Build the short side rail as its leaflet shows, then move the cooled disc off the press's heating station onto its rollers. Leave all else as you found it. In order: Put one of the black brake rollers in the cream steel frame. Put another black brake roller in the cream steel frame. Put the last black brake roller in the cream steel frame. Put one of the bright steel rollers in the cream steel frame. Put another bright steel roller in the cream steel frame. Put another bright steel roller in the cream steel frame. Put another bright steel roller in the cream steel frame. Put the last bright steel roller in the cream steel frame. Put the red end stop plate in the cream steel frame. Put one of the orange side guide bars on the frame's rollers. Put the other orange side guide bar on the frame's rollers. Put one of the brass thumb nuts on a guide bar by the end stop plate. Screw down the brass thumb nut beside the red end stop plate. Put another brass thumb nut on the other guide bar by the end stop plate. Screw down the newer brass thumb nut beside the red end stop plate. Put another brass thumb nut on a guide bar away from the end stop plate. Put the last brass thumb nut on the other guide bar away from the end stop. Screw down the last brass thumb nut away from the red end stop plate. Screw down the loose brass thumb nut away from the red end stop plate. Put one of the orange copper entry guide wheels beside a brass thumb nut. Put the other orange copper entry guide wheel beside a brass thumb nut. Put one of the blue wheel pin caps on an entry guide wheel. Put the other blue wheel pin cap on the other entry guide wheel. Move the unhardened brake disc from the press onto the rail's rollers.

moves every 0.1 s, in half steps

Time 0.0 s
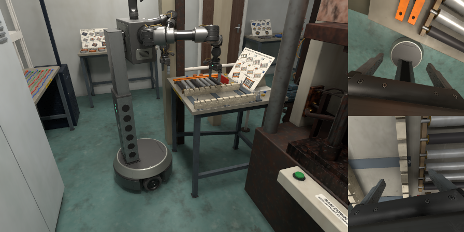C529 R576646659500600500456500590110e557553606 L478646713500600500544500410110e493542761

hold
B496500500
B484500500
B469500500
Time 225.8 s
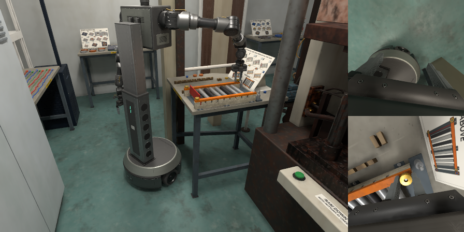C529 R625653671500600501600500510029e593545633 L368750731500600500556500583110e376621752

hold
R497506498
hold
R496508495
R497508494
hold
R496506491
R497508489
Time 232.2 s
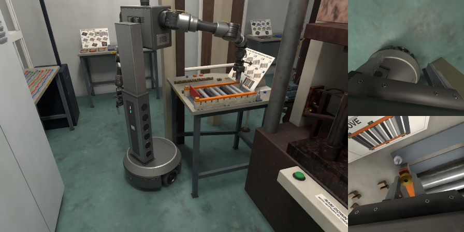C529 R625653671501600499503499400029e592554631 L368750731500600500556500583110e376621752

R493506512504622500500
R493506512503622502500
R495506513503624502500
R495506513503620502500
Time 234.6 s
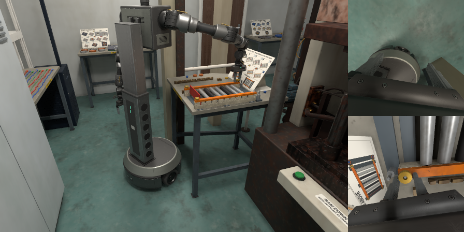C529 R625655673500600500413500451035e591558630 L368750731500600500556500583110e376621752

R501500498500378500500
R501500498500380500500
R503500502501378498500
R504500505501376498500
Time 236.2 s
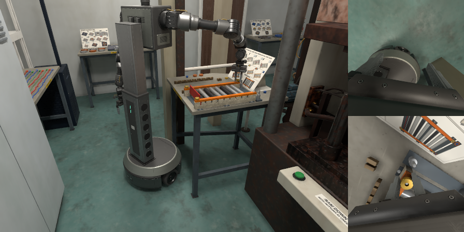C529 R627655672501600500580499440029e593550633 L368750731500600500556500583110e376621752

R485500503501622503500
R484500505501622503500
R480500507503624504500
R481500510503622504500
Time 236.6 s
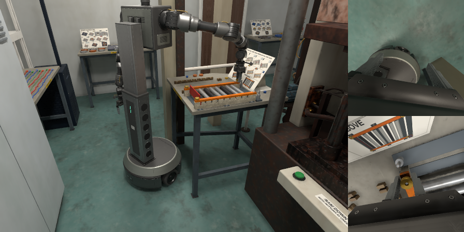C529 R627655671502600500507500400029e592554631 L368750731500600500557500582110e376621752

R482500513503622504500e497516501
R482500515503622504500
R482500520504620502500
R484498521504620502500
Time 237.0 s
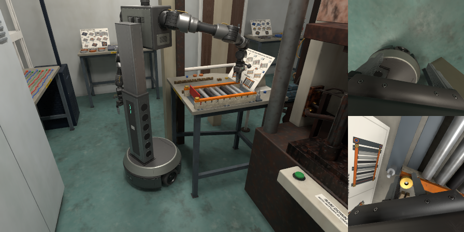C529 R626655670501600499429500429029e591557630 L368750731500600500557500582110e376621752

R489498519504622502500
R491498520504620502500
R492498518504620502500
R495498518504622500500
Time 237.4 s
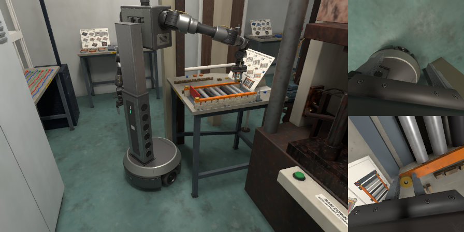C529 R625655670500600499400500507029e590562629 L368750731500600500556500583110e376621752

R495498518504622500500
R495498518503622499500e496512503
R497498519503622499500
R497498519503622499500
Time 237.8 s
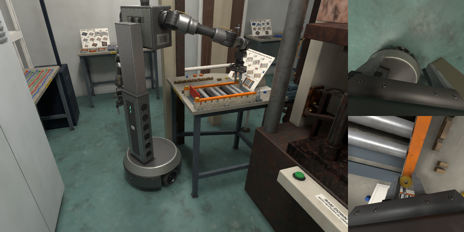C529 R625655670500600499440501580029e589564629 L368750731500600500556500583110e376621752

R497498517503614499500e497506501
R497498517503574499500e500496500
hold
hold
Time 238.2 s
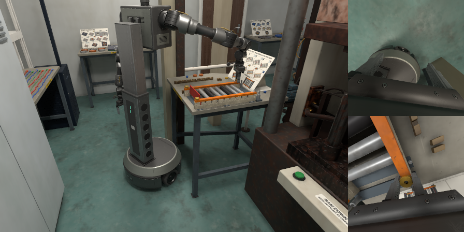C529 R625655671500600499489501599029e589565629 L368750731500600500556500583110e376621752

hold
R499500502500500500500
hold
hold
R500500504
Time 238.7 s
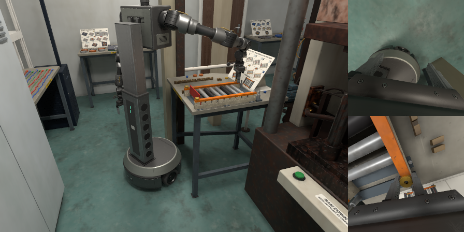C529 R625655671500600499489501599029e589565629 L368750731500600500556500583110e376621751

R500500500500500500500
hold
hold
hold
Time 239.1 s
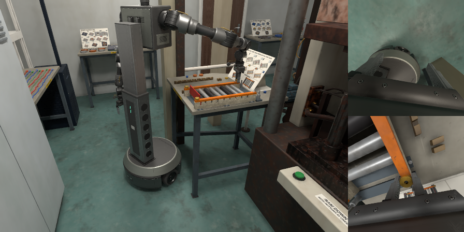C529 R625655671500600499488501599029e589565629 L368750731500600500556500583110e376621752

R498498508503456499510
R498498515503410499506
R498498515502384501500
R499498506500382500500
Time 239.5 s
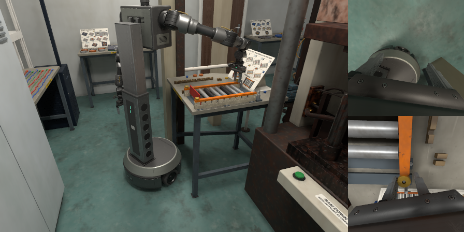C529 R625655672500600500441500581039e589563629 L368750731500600500556500583110e376621752

R499498506500382500500
R498498508500380500500
R498498508500380500500e507478508
R497498505500380500500e506476506
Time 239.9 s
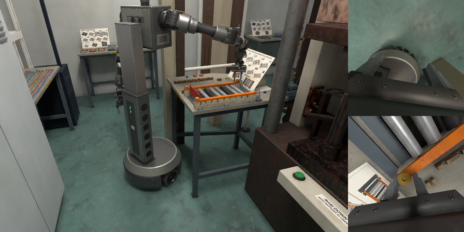C529 R625655673500600500400500508035e590560630 L368750731500600500556500583110e376621752

R497500501500380500500
R499500497500382500500
R501500494500382500500
R502500497500384500500
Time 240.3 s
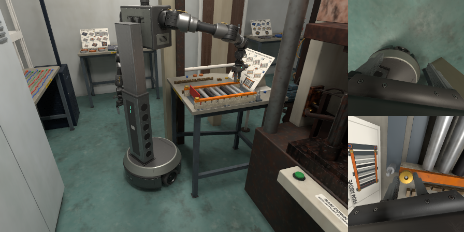C529 R625655673500600500429500430035e591556631 L368750731500600500556500583110e376621751

R501500498500382500500
R501500503500382500500e504478509
R503500504501382498500
R503500506501380498500
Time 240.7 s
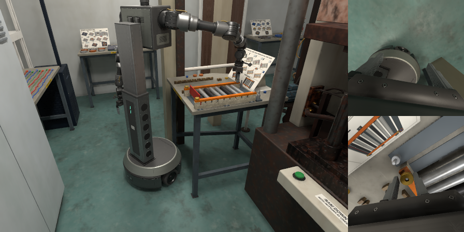C529 R624655671500600500505500400036e592552632 L368750731500600500556500583110e376621752

R502498508501380498500
R501498510502380501500 L500500500
R500498512502380501500
R499498511500380500500e502476517
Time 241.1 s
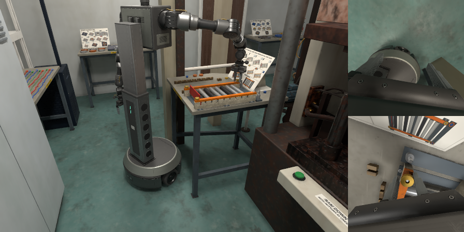C529 R625655671500600500579500438036e593549634 L368750731500600500557500583110e376621752

R497498510501380498500e503482511
R496498507502396501487e502490508
R498498503502476501500
R499500502500562500500
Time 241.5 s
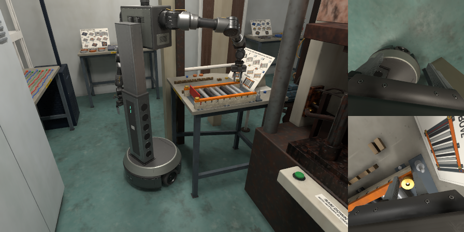C529 R625655673501600500600499493030e593546636 L368750731500600500556500583110e376621751

R494500499499610502500
R489500499502620501500
R487500499502622501500
R484500500501622503490
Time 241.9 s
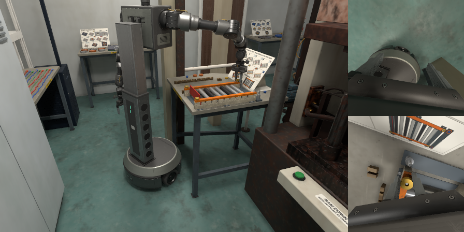C529 R627655672502600501565499424029e592550632 L368750731500600500556500583110e376621752

R482500504500624504500 L497502501
R483500506501622503500
R484500512503622504500
R483500514503620504500e495516497
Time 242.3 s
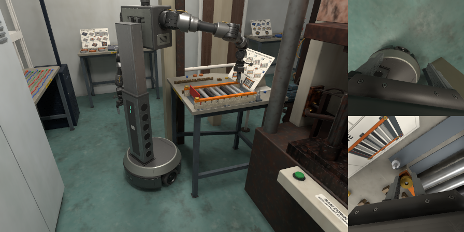C529 R627655671501600499484500401029e591555630 L368750731500600500557500582110e376621752

R484500516504620502500e497516501 L497502501
R485500519504620502500
R488500518504620502500
R489498519504622502500
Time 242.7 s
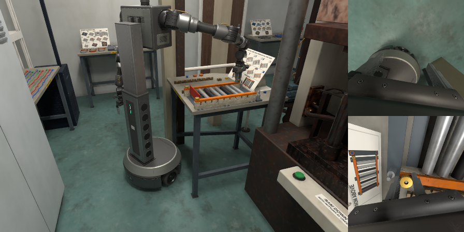C529 R626655670501600499415500448029e591558630 L368750731500600500557500582110e376621751

R491498520504620502500
R491498520504622502500
R493498521504622500500
R496498520504620500500
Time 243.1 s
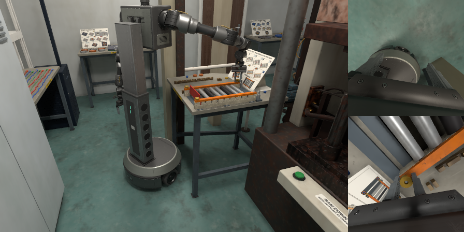C529 R625655670500600499405501530029e589562629 L368750731500600500556500583110e376621751

R496498520504620500500e498512503
R497498519504622500500
R498498520503620499500
R499498518503612499500e498506503
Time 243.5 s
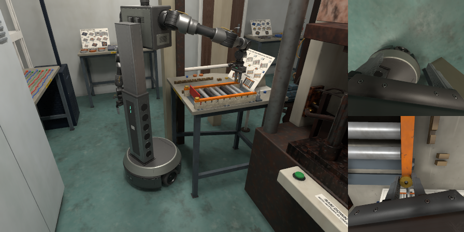C529 R625655670500600499460501592029e589565629 L368750731500600500556500583110e376621751

R499498518503574499500e499498502
R500498516503532499500
R498498515 L501502503
hold
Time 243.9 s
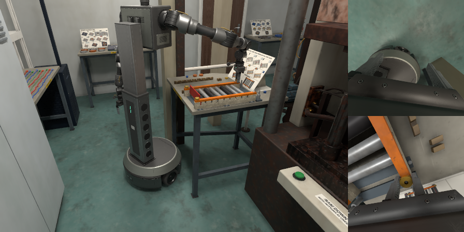C529 R625655671500600499491501600029e589565629 L368750731500600500556500583110e376621751

hold
R499500502500500500500
hold
hold
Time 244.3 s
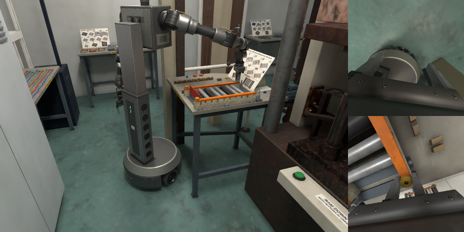C529 R625655671500600499491501600028e589565629 L368750731500600500556500583110e376621751

R500500504
R500500500
hold
hold
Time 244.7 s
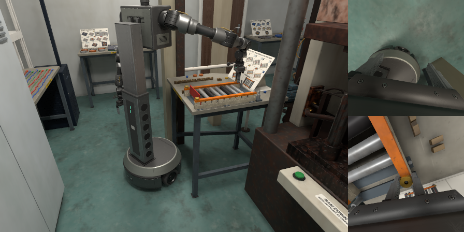C529 R625655671500600499491501600028e589565629 L368750731500600500556500583110e376621751

hold
R500498509503454499510
R499498513503406499506
R498498515503384499500
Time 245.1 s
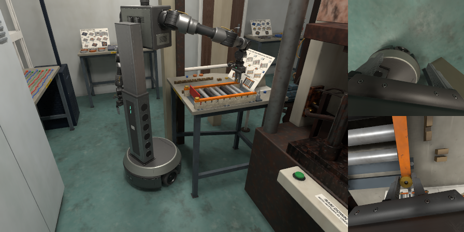C529 R625655670500600499452501588028e589564629 L368750731500600500557500583110e376621751

R498498515502380501500
R498498517502378501500
R498498517502376501500
R497498510502380501500e506478506 L498500499
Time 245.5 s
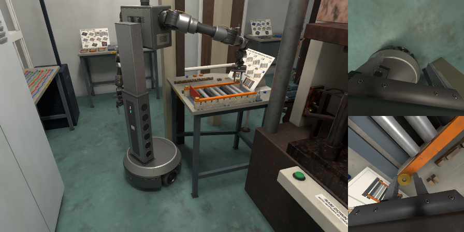C529 R625655672500600500402500520035e590561630 L368750731500600500556500583110e376621751

R497498505502380501500e506478506 L498500499
R498498499501380498500
R498500495501382498500 L502500501
R500500496500380500500
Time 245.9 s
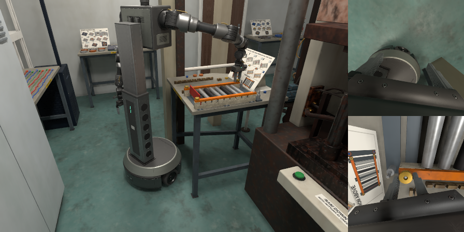C529 R625655673500600501421500439034e591557630 L368750731500600500556500583110e376621751

R500500500500380500500
R502500501500382500500e507476513
R502500501501382498500
R503498504501382498500
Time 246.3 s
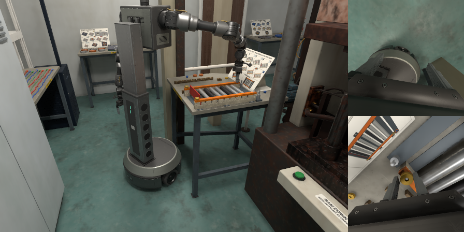C529 R624655672500600500494500400035e592553632 L368750731500600500556500583110e376621751

R503498506501380498500
R504498509500380500500 L500500500
R501498510500380500500
R500498512503380499500
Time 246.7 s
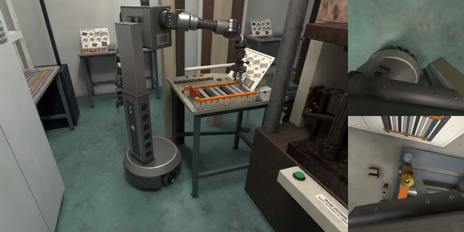C529 R625655671500600500571500430036e593549634 L368750731500600500557500583110e376621751

R499498511503380499500
R498498508500380500500
R496498507500396500487e501492507
R497498505500476500500e498510495
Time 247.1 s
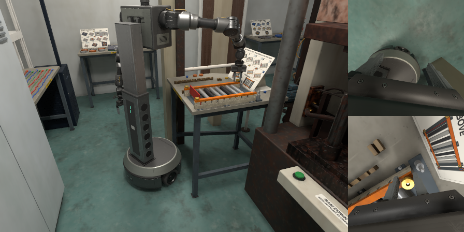C529 R625655673500600500600500498034e593546636 L368750731500600500556500583110e376621751

R498500499500564500500
R493500496501610503500
R490500497502620501500
R487500499501622503491
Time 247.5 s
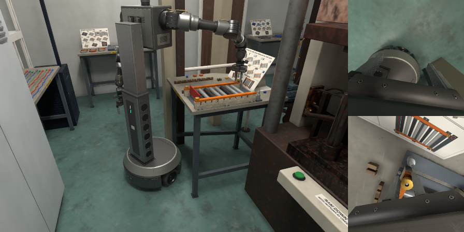C529 R627655672501600501572499431029e592550633 L368750731500600500556500583110e376621751

R484500500501622503500
R480500503501622503500e497516494
R478500506501622503500
R478500511503620504500
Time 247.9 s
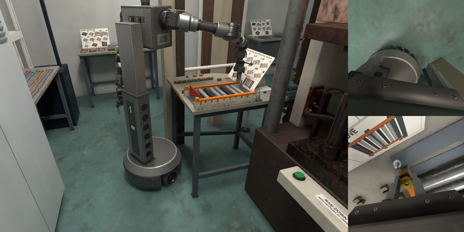C529 R627655671502600500494500400029e592553631 L368750731500600500557500582110e376621751

R481500514503620504500
R484500516503620504500
R486498517503620504500
R487498520504620502500
